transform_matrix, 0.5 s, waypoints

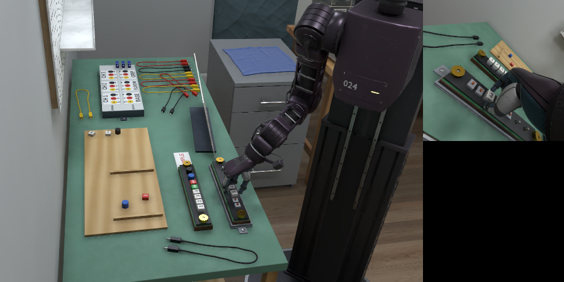R 266 -241 48, 0 0 -100, 72 -69 0, 15, tips 12 21 104, 13 60 105, 5 37 55, -9 35 48, -18 34 44. Base. Camera 1223 226 896, -73 -42 -54, -54 84 7
matrix: 0.690 0.724 0.001 0.266 0.724 -0.690 0.004 -0.241 0.004 -0.002 -1.000 0.048; gripper: 0.015; thumb: 0.012 0.021 0.104; index: 0.013 0.060 0.105; middle: 0.005 0.037 0.055; ring: -0.009 0.035 0.048; little: -0.018 0.034 0.044
base: 0.000 0.000 0.000

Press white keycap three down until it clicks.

matrix: 0.690 0.724 0.001 0.269 0.724 -0.690 0.004 -0.244 0.004 -0.003 -1.000 0.059; gripper: 0.018; thumb: 0.013 0.018 0.104; middle: 0.005 0.037 0.062; ring: -0.008 0.034 0.055; little: -0.018 0.034 0.047
